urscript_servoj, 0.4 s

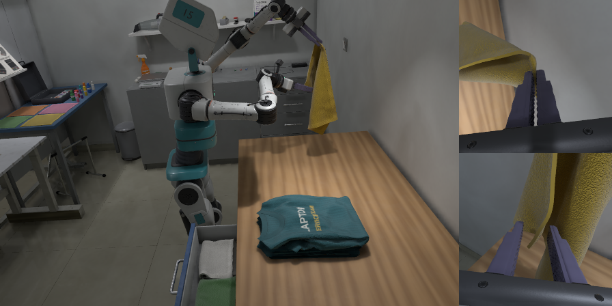R joints 85 18 -77 105 -153 73 69, 608 61 1164, 86 33 -39, 36 -93 -1, 36. L joints 125 3 -79 48 77 -88 -47, 652 34 1387, 72 -4 -70, 70 -2 72, 5. Torso joints 401. Base. Camera 188 -1645 1697, 0 90 -44, 99 -5 -9
servoj([1.4848, 0.3096, -1.3523, 1.8400, -2.6765, 1.2785, 1.2115]) # right
rq_move(183) # right
servoj([2.1770, 0.0545, -1.3803, 0.8386, 1.3370, -1.5438, -0.8240]) # left
rq_move(245) # left
set_torso([0.401])
set_base([0.000, 0.000, 0.0000])

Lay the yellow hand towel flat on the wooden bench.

servoj([1.4846, 0.3114, -1.3517, 1.8396, -2.6758, 1.2766, 1.2100]) # right
rq_move(219) # right
servoj([2.1772, 0.0560, -1.3806, 0.8425, 1.3355, -1.5425, -0.8213]) # left
rq_move(255) # left
